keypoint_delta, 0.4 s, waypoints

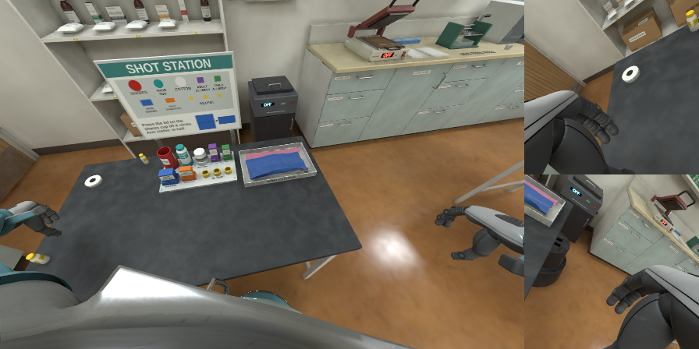R 435 406 139, 0 100 0, 23 0 97, 62, tips 15 8 124, 21 86 125, 4 85 125. L -618 499 208, 0 100 1, 71 0 -70, 47, tips 15 -16 124, 21 -78 125, 4 -77 125. Base. Camera 609, 0 78 63, 100 0 0

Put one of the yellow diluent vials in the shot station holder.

R500500500498500496500500505t500500500i500500500m500500500 L434519433511500507488500493t500500500i500500500m500500500
